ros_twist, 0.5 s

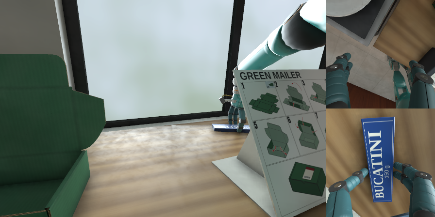R 373 -739 19, 0 0 -100, 62 -79 0, 57, tips 0 -37 145, 12 37 147, -12 36 147. L 383 299 143, 0 0 -100, 0 -100 0, 126, tips 0 75 145, 12 -74 147, -12 -74 147. Base. Head -46 15. Camera 173 -67 269, 67 -69 -26, -72 -70 0

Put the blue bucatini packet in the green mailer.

right_twist: {linear: {x: 0.000, y: 0.000, z: 0.019}, angular: {x: 0.00, y: 0.00, z: 0.00}}
right_gripper: {position: 0.035}
right_thumb: {thumb_x: 0.000, thumb_y: 0.030, thumb_z: -0.006}
right_index: {index_x: 0.000, index_y: -0.022, index_z: -0.004}
right_middle: {middle_x: 0.000, middle_y: -0.021, middle_z: -0.004}
left_twist: {linear: {x: 0.000, y: 0.000, z: 0.000}, angular: {x: 0.00, y: 0.00, z: 0.00}}
left_gripper: {position: 0.126}
left_thumb: {thumb_x: 0.000, thumb_y: 0.000, thumb_z: 0.000}
left_index: {index_x: 0.000, index_y: 0.000, index_z: 0.000}
left_middle: {middle_x: 0.000, middle_y: 0.000, middle_z: 0.000}
cmd_vel: {linear: {x: 0.000, y: 0.000}, angular: {z: 0.000}}
head: {pan: 0.00, tilt: 0.00}
